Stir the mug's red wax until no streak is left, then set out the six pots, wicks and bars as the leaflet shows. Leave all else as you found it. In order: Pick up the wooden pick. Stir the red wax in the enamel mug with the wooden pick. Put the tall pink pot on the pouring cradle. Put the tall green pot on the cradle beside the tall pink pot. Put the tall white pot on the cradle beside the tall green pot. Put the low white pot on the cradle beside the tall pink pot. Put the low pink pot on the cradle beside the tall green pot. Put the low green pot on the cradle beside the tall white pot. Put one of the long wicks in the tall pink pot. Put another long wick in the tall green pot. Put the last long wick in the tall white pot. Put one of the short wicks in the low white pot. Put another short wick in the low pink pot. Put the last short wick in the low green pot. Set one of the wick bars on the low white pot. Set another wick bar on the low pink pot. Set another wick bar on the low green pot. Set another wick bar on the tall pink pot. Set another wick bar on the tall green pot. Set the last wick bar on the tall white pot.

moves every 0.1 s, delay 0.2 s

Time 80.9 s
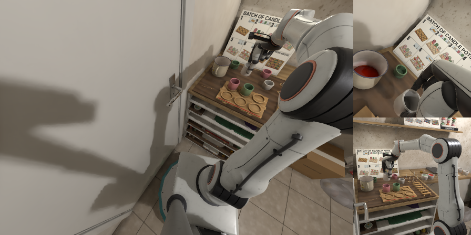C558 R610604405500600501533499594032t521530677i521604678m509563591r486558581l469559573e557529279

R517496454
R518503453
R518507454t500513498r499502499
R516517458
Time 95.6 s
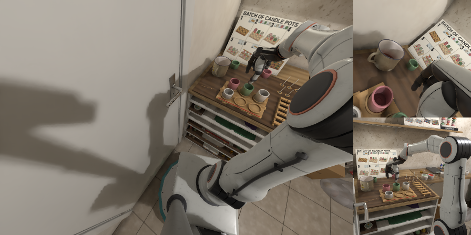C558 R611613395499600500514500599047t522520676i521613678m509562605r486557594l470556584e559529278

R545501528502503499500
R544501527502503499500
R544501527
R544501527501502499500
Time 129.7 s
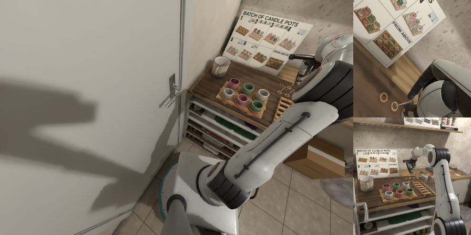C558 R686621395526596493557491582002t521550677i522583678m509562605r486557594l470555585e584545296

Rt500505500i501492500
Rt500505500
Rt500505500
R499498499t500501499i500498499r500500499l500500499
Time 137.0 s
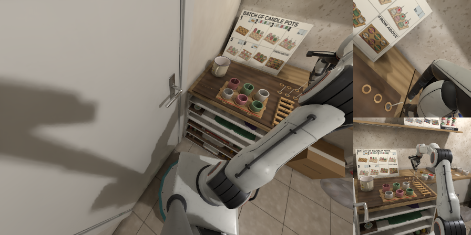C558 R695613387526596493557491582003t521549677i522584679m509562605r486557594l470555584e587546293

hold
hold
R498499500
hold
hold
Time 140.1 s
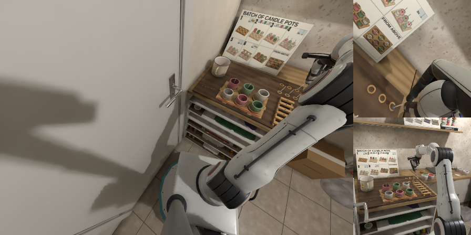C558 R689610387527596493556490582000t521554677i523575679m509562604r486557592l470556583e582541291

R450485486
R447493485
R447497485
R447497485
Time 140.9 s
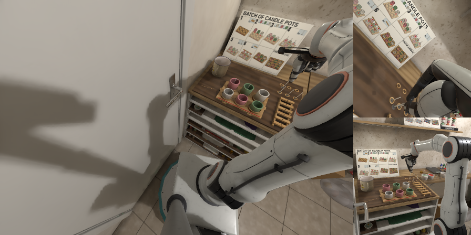C558 R646602375528596494556489582000t521554677i523575678m509561602r486557592l470556582e553526267

R448498485
R460498488
R480499494
hold
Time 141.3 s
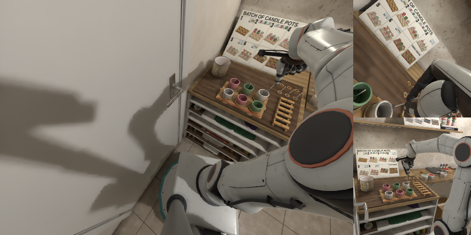C558 R626600369528596494556489582000t521554677i523575678m509561602r486557592l470556582e544525254

R500501500
hold
R499507499
R497521498
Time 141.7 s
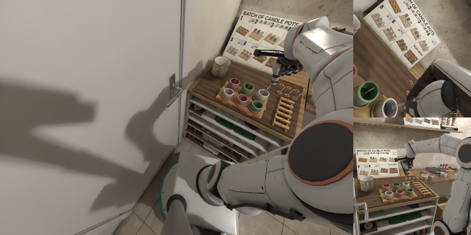C558 R624601369526596493557490582000t521554677i523575678m509561602r486557592l470556582e544525254

R496530498
R496530499
R499522499501500499500
R502514499
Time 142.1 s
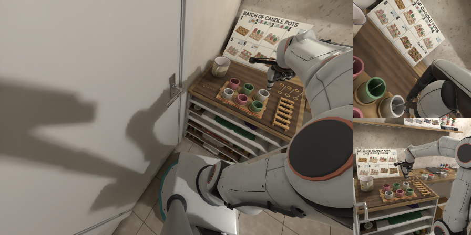C558 R623611368526596493557491582000t521554677i523575678m509561602r486557592l470556582e544525255

R504507500
R503504500
hold
hold
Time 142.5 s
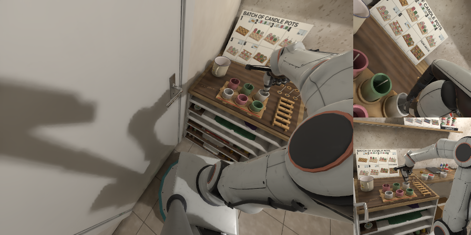C558 R624616369527596493557490582000t521554677i523575678m509561602r486557592l470556582e545525256

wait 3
R501500500
hold
hold
R500500499
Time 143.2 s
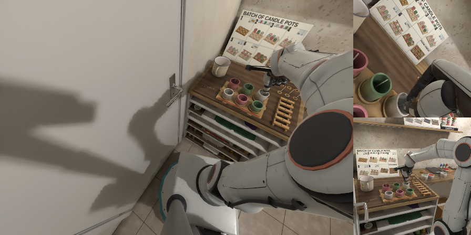C558 R625616369527596493557490582000t521554677i523575678m509561602r486557592l470556582e545525257

hold
Rt501502500i500499500r500500499
Rt500501500
Rt500499500i500501500r500500501
Rt500498500r500500501
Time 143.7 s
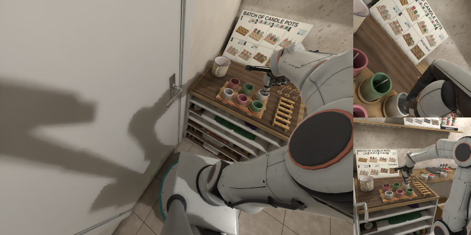C558 R625616369527596493557490582000t521554677i523576679m509561602r486557591l470556582e545525256

Rt500497500i500502500
Rt500497500i500503500
Rt500495500i499507500m500500501l500500501
Rt500497500i499507500m500500502r500500501
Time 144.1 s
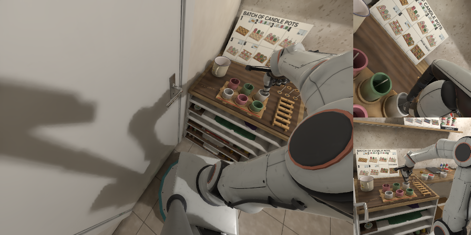C558 R625616369527596493557490582000t521552677i523577679m509561602r486557592l470556582e545525256

Rl500499502
Rm500500502r500500501
R500496500
R504480501r500500501
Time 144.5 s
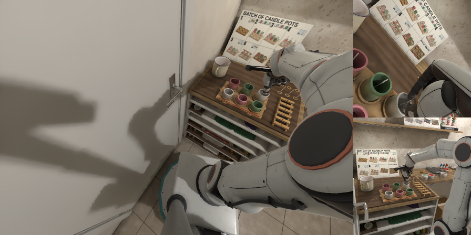C558 R625616369527596493557490582003t521549677i522584678m509562604r486557593l469556584e545525256

R510464503
R521462507
R532472511
R539488515
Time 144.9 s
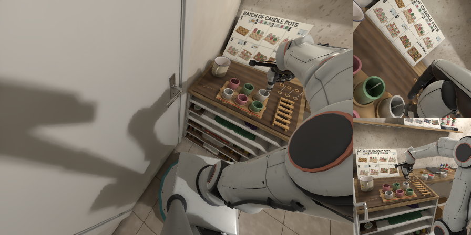C558 R628606370527596494557489582003t521548677i522584679m509562605r486557594l469555584e546525257

R544498516
R545504516500500500500
R545506516
R542514515
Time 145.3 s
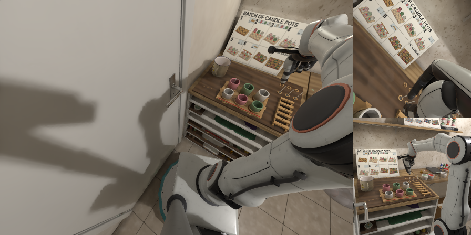C558 R645602376526596493557491582003t521548677i522584679m509562605r486557594l469555584e555527270

R536524513
R528534510
R520538507
R510524503
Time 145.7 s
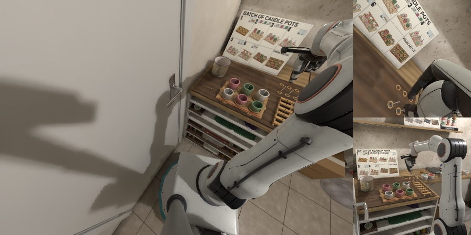C558 R662609383525596492557492582003t521548677i522584679m509562605r486557594l469555584e566532281

R502508500501500499500
R499499499
hold
R499501499
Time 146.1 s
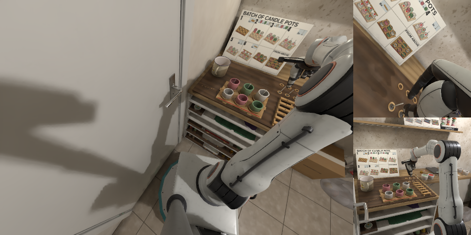C558 R666618384526596493557491582003t521548677i522584679m509562605r486557594l469555584e569533283

R499508499
R499516500
R499517500
R499512500
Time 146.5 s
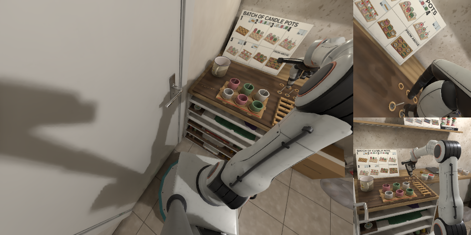C558 R666621384526596493557491582003t521548677i522584679m509562605r486557594l469555584e569533284

R499506499
hold
hold
hold
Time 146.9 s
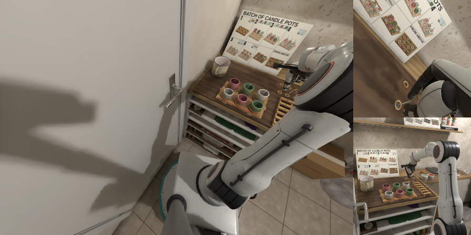C558 R666626384526596493557491582003t521548677i522584679m509562605r486557594l469555584e570534285

hold
Rt500506500i500494500
hold
Rt500506500i501493500
Rt500506499i501493499
R499498499t500506500
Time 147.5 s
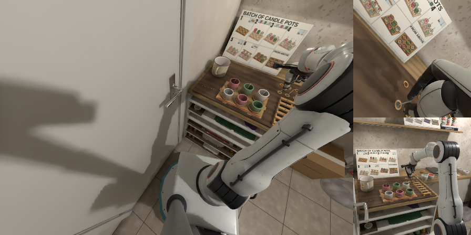C558 R666626384526596493557491582000t521553677i523579679m509562605r486557594l469555584e570534285

R499496499t500502499i500497499m500500499r499500499
R496485499m500500498r499501498l501500499
R489468498l501501498
R481454497m500500498r500501498
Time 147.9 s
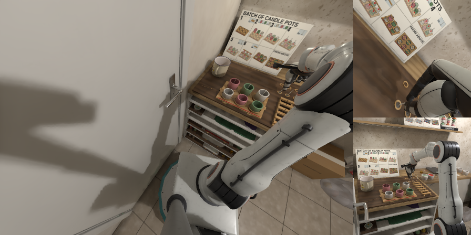C558 R666625384526596493557491582000t521556677i523576679m509562605r486557593l469555584e569533284

R475449497
R469454496500500500500
R461462495
R454475494
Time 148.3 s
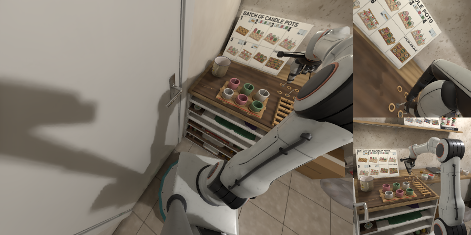C558 R657606384527596494557490582000t521555677i523576678m509562603r486558591l470556583e561529276

R448488494
R446498493
R444501493
R443502493
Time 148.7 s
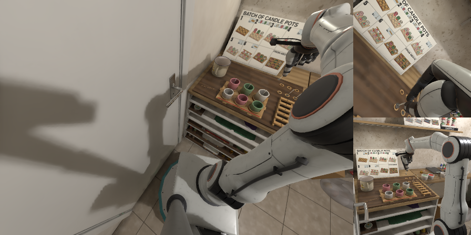C558 R637597382527596494557489582000t521555677i523576678m509562603r486558591l470556583e551526266

R444503494
R445503494
R445503493
R445507493
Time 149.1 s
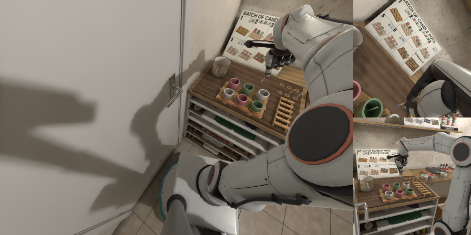C558 R613598379527596494557489582000t521555677i523576678m509562603r486558591l470556583e545525255

R446513494
R450521494
R454530494
R465527496
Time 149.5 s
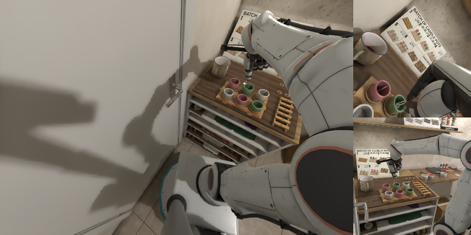C558 R590601377527596494557489582000t521555677i523576678m509562603r486558591l470556583e544526249

R484514498
hold
hold
hold
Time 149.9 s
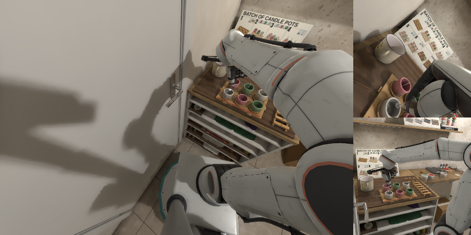C558 R578610375527596494557489582000t521555677i523576678m509562603r486558591l470556583e545526249

hold
R497516499
R495531498
R499528499
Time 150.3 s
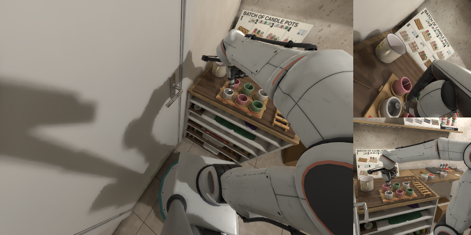C558 R578610375526596493557490582000t521555677i523576678m509562603r486558591l470556583e545525250

R504514499
R504505499
R502502499
hold
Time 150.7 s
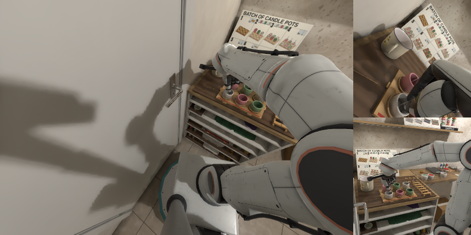C558 R578621375526596493557490582000t521555677i523576678m509562603r486558591l470556583e545525252

hold
R500500500
hold
Rt501501500i500499500
hold
Rt500499500i500501500
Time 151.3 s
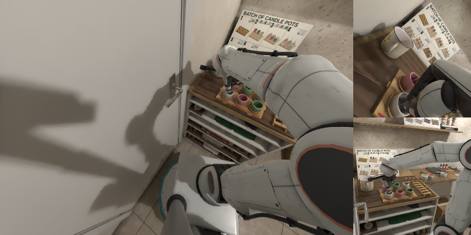C558 R578621375526596493557490582000t521555677i523576678m509562603r486558591l470556583e545525253

Rt500499500
Rt500498500i500502500
Rt500497500i500503500
Rt500494500i499507500
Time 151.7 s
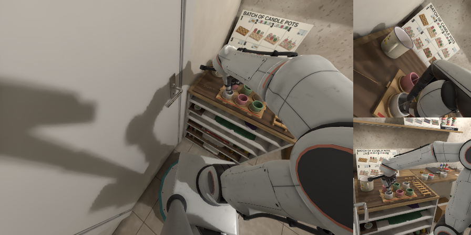C558 R578621375526596493557490582000t521554677i523577679m509562603r486558591l470556583e545525253

Rt500496500m500500502r500500501l500500501
Rr500500502l500499502
Rm500500502
R501496499
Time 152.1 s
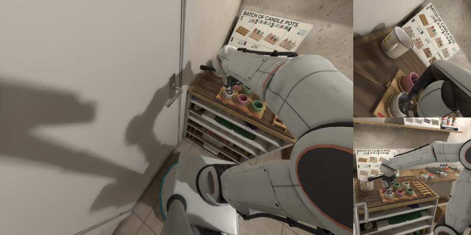C558 R578621375526596493557490582002t521549677i522583678m509562604r486558592l470556583e545525253

R504478499r500500501
R510461500
R526466501
R542483501
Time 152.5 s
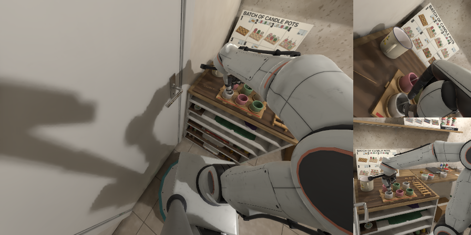C558 R579615375526596493557490582003t521549677i522584679m509562605r486557593l470555584e545525250

R552495501m500500501
R553499501
R552501501
R552502500
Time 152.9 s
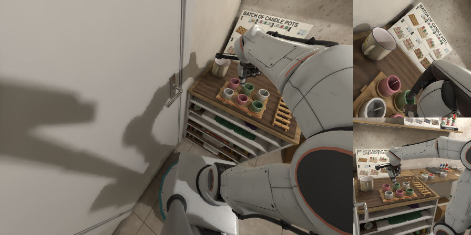C558 R597608376525596493557491582003t521549677i522584679m509562605r486557594l470555585e544525253

R553502500
R553501501
R552501501
R553501501
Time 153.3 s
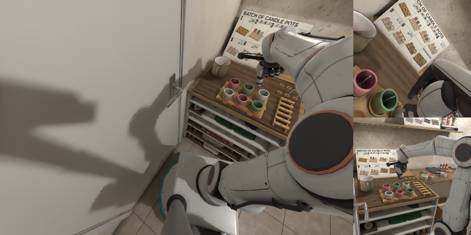C558 R619609376525597493557492582003t521549677i522584679m509562606r486557594l470555585e547525260

R552502500
R552502500
R552501501
R552501501
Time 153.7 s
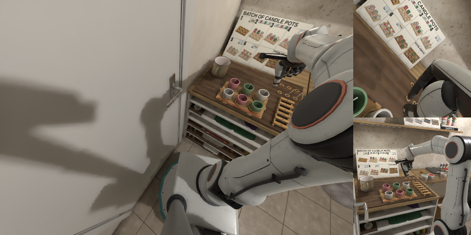C558 R642610377525597493557492582003t521549677i522584679m509562606r486557594l470555585e555527270

R552501501
R551504500501501499500
R541516500
R527526500
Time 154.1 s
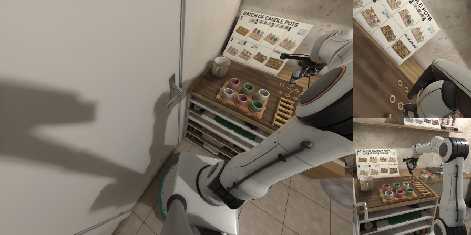C558 R665610378525597493557491582003t521549677i522584679m509562606r486557594l470555585e566531279

R514521500
hold
hold
hold
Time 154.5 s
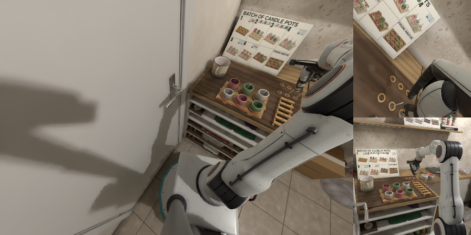C558 R675618378525597493557491582003t521549677i522584679m509562606r486557594l470555585e572534282

hold
hold
hold
hold
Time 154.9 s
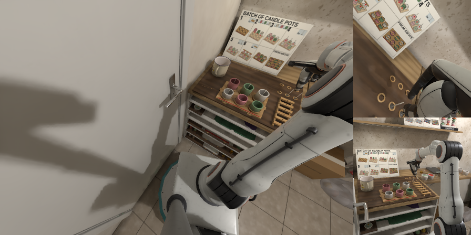C558 R675618378526596493557490581003t521549677i522584679m509562606r486557594l470555585e571533282

R499499499
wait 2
R499508500
R500517501500499500500
R500519501
R499513500
R499505499
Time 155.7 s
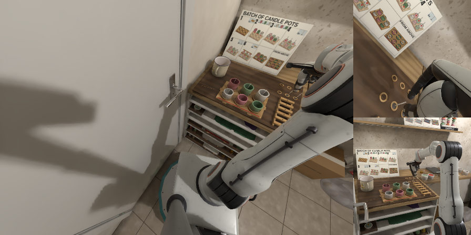C558 R675623378526596493557491582003t521549677i522584679m509562606r486557594l470555585e573534283

hold
hold
R499499500
Rt500503500i500496500
